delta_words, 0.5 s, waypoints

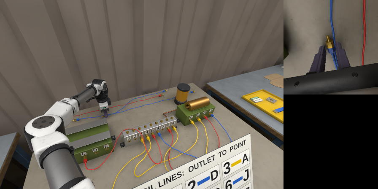R -234 610 586, -1 100 0, -37 0 93, 23. Base. Camera 631, 0 61 79, 100 0 0

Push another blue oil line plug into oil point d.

R down 2 tipaway 0 close 23
